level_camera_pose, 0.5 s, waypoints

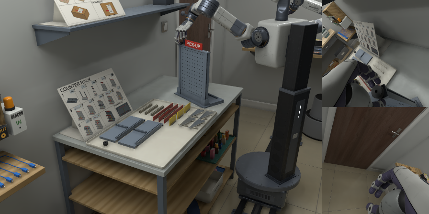R 920 396 2424, -4 100 0, -50 -2 86, 17, tips 15 31 125, 24 63 125, 6 63 126, -10 40 66, -22 38 59. L 126 424 2030, 0 100 0, 79 0 61, 30, tips 16 -24 124, 23 -69 126, 7 -69 125, -10 -40 66, -21 -39 59. Base. Camera 791, -1 40 92, 100 2 0
R730599856496600500450498586017t500500500i500500500m500500500r500500500l500500500 L532606757500600500579500561030t500500500i500500500m500500500r500500500l500500500 B500500500

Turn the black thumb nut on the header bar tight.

Rt500500499r500500499 L532606757500600500576500565028t499498500i500503500m500502500l501500500
